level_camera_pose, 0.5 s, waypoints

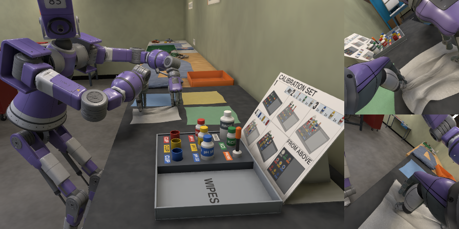R -177 434 1246, 0 100 0, -17 0 99, 27, tips 15 27 124, 21 69 126, 4 69 127, -12 64 121. L -4 430 1276, 0 100 -1, -17 1 99, 0, tips 16 -43 124, 22 -51 126, 3 -45 124, -12 -47 122. Base. Camera 480, -1 36 93, 100 3 0
R456609561500600500483500599027t500500500i500500500m500500500r500500500 L499607569500600499483501599000t500500500i500500500m500500500r500500500 B500500500

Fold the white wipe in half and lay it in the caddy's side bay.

R454612562500600500483500599043t500491500i500507500m500507499r499513500 Lt506459474i496528485m502511494
